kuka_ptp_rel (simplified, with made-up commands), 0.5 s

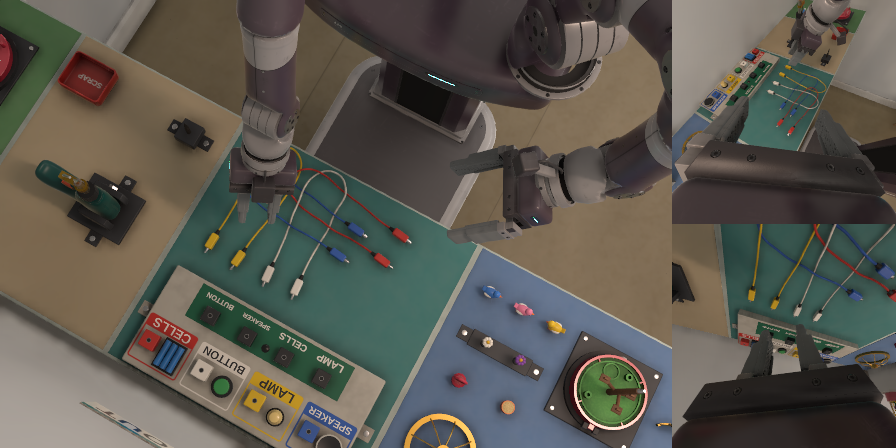R joints -18 -3 92 74 20 -11 -35, 411 -93 141, 45 7 -89, -48 86 -17, 34. L joints 47 10 38 135 78 54 -19, 287 174 298, 43 -69 -58, -90 -39 -21, 94. Torso joints 822. Base. Camera 606 147 1385, -19 -10 -98, -48 87 1

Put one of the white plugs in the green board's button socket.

R: PTP_REL {A1 -6.19, A2 24.70, A3 -0.90, A4 -15.02, A5 3.40, A6 -19.27, A7 24.13}
R: GRIP(30.2)
L: PTP_REL {A1 0.05, A2 0.30, A3 -0.35, A4 0.29, A5 0.14, A6 -0.05, A7 -0.31}
